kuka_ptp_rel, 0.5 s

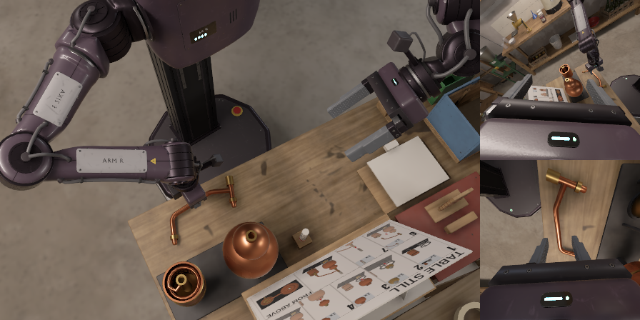R joints 95 58 -125 126 -62 -16 64, 331 -223 851, 1 1 -100, 100 -1 1, 46. L joints 113 33 -81 73 -66 56 27, 537 3 1330, -13 -84 -53, -78 42 -47, 110. Torso joints 760. Base. Camera 721 -323 2022, -32 21 -93, 56 83 -1

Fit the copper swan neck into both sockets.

R: PTP_REL {A1 -6.54, A2 -1.78, A3 1.77, A4 -3.51, A5 1.91, A6 -3.04, A7 -2.36}
L: PTP_REL {A1 0.01, A2 0.05, A3 -0.01, A4 -0.01, A5 -0.03, A6 0.05, A7 -0.06}
